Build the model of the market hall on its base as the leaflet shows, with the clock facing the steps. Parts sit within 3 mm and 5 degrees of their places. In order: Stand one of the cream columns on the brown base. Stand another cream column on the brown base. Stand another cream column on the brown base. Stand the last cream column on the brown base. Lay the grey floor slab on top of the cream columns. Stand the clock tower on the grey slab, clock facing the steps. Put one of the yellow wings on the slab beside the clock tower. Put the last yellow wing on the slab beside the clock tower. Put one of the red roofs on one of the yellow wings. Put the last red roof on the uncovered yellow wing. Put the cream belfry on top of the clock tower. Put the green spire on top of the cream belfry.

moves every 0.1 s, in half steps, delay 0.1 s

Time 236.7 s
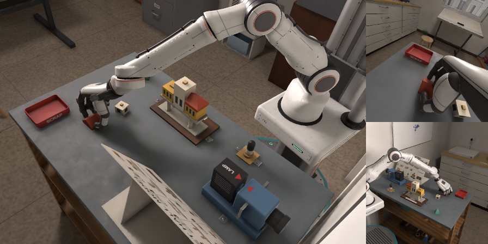C547 R428709442480596481428499569028t522532659i523601661m509562598r486558588l470557579e558601449

R507454497500486500500t500503499i500497499m500500499r499501498l501500499
R513446498500472500500t501504498i501496498m500500498
R521448498500462500500t501505498m500500497r500501498l500501498
R528452505498462500500t501506498i501495498m500501497r500501497l500501498
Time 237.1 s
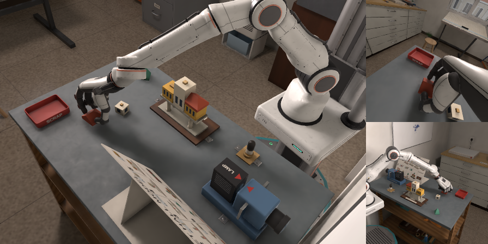C547 R429702441483596479421499561028t522532659i523601660m509562597r486559586l470557578e562597451

R535460510498468500500i501494498m500501497l500501498
R540464513498470500500t500507498i501493498m500501497r500501497l501500498
R543466512498470500500i501492497l501500498
R544466516498472500500t500509497m500500498r500501498l500501498
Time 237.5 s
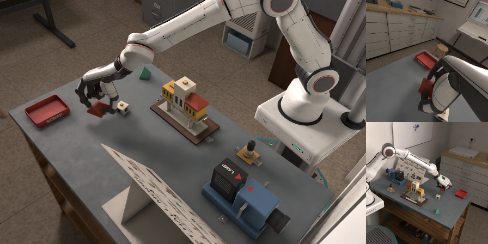C547 R436693443489596476408499539029t523532658i523601660m509563593r486560583l469558575e570589456

R547468519498472500500
R551466521500472500500m500500498r499501498l500501499
R553466520498472500500
R561466521498470498500
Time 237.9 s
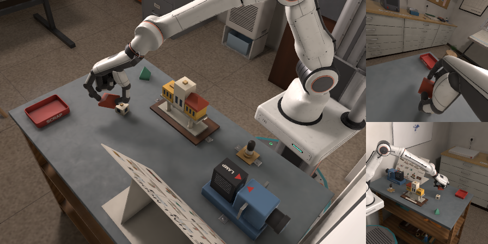C547 R446686447493596474402498518029t522532658i523601660m509563591r486560581l469559573e578583461

R569464525498466498500
R577462526498462498500
R590462529498454498500
R604460531498448498500
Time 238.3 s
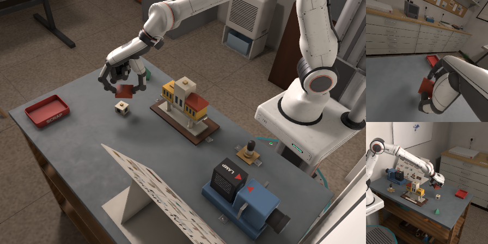C547 R461679451500596474400498494029t522532658i523601660m509563590r485561580l469560573e588578464

R612462533498446498500
R617468529499444496500
R609482526497446495500
R592498521497450495500
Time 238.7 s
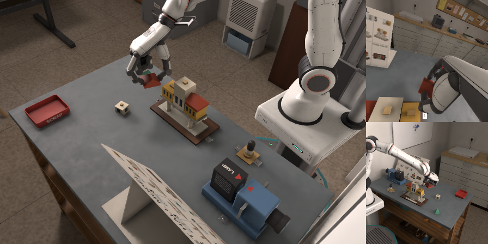C547 R485671458509597477410497456029t522532658i523601660m509563590r485561580l469560573e599574467

R565516514499460494500
R540528505499472494500
R520522502499484494500
hold
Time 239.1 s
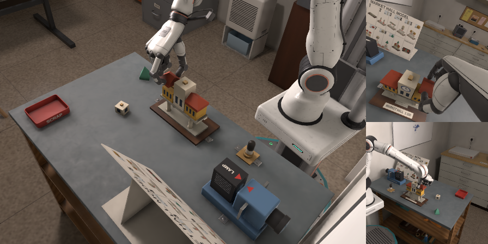C547 R500674461515597480427498432029t522532658i523601660m509563590r485561580l469560573e600574469

R502500500
hold
hold
hold
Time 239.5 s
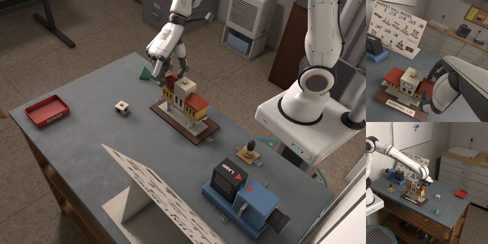C547 R501675461518596480429499430029t522532658i523601660m509563590r485561580l469560573e599574469

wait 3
R502498498
R507500497
R509500496502500500500
R509500496
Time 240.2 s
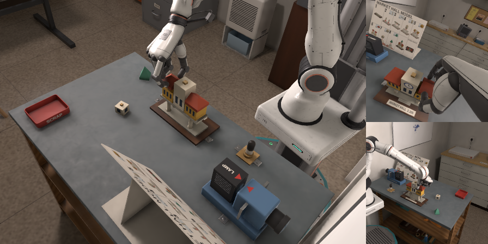C547 R501675461518596480429499430029t522532658i523601660m509563590r485561580l469560573e599574469

R509502496502500502500
R505506497
R502506498
R500508500
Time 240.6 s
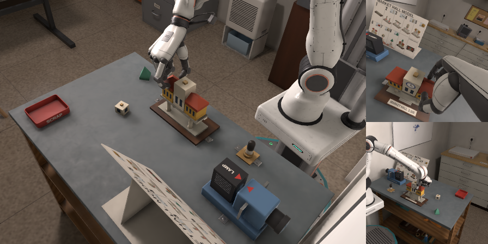C547 R502676460517597481429499430029t522532658i523601660m509563590r485561580l469560573e601574469

R502508500
R502508500
R502506500
R502508500
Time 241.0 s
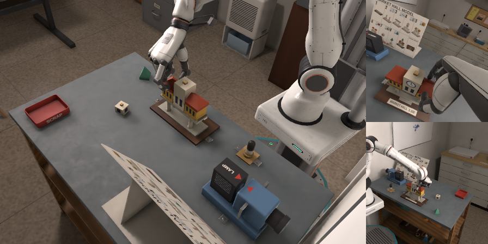C547 R502678460517597481429499430029t522532658i523601660m509563590r485561580l469560573e600574469

R502506500
R502498500
hold
hold
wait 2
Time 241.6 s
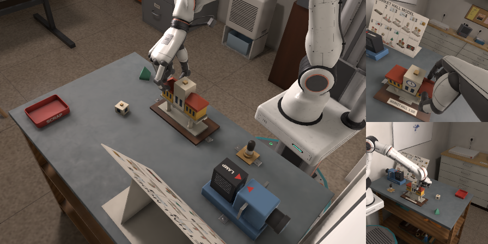C547 R503679460517597481429499430029t522532658i523602660m509563590r485561580l469560573e600574469

hold
Rt501508498m500501499l500500499
R500500498t501503499i501496499
Rt500500501i500500501m500499500l500500501
Rt498500501i499501502m500499501l500500501
Rt499498504i499502504
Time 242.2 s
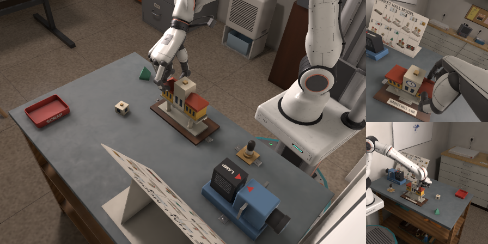C547 R502679460517597481429499430030t523531658i523601660m509563589r485561580l468560573e599574469

Ri499502504l501500500
Ri500501503
R502500500
Rt499500501i500500501
Rt497500501
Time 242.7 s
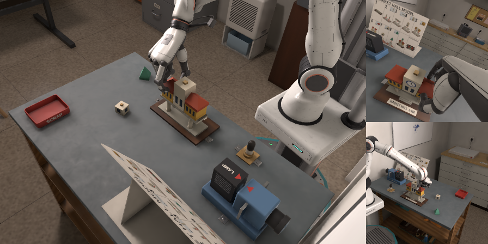C547 R502679460517597481429499430034t522529662i522605665m509563590r485561580l468560573e599574469

Rt499500501
Ri500499500
hold
R500482500
R496460501i500498499
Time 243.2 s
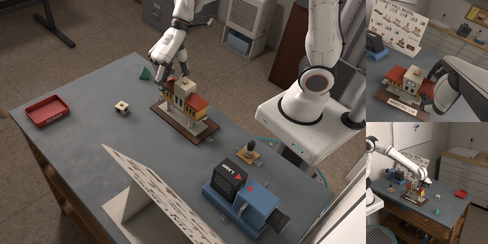C547 R502679460517597481429499430034t521528663i522605666m509563590r485561580l468560573e599574469

R466462508504498503500m500500502r500499502l501499502
R428484517505494505500t501499500i500501499m500499508r500500505l501497504
R405508521507492505500m500498510r500498505l501497508
R398518522507492507500i500502500m500499510r501496506l501499505
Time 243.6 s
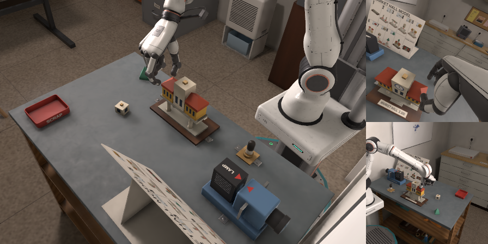C547 R492673463516598484431500428033t521528663i522604664m509562595r485560584l469557576e595575470

R397524518506490509500m499500507r501497506l501500504
R400530514508490512500r500498505l501500502
R406540501510490514500m500500502l500500502
R413552484511488516500r500500503l500500502
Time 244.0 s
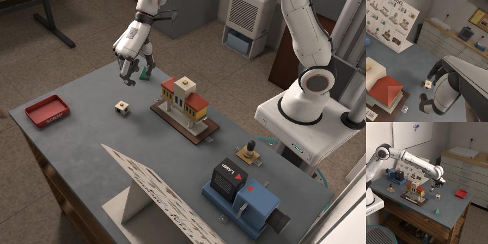C547 R469679468511599491436501423034t522528663i522605665m508562604r486556591l469556582e576586474

R430566469511486516500m500500501r500501502
R451572458509488518500r500501502l501499501
R470568464507492516500l501499501
R486558477504494511500l501499501
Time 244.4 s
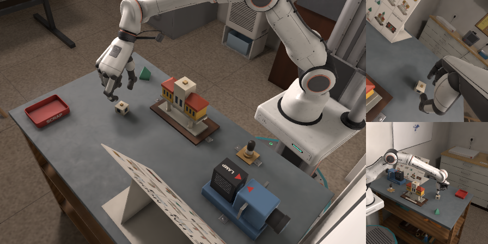C547 R454694461503600499444501417034t522528663i522605665m509562605r486557593l470556584e563596473

R498536491
R501514496
R502500498
hold
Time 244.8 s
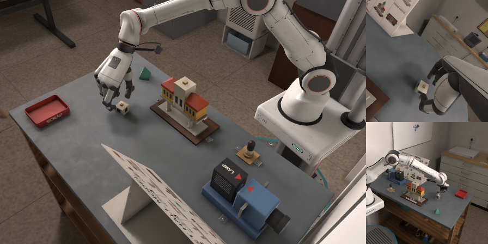C547 R453700460500600500446500416034t522528663i522605665m509562605r486557594l470555584e561598472

hold
hold
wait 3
R502510500t501504491i501496492
R500524500500498500500t500502499i500497499m500500499r500500499
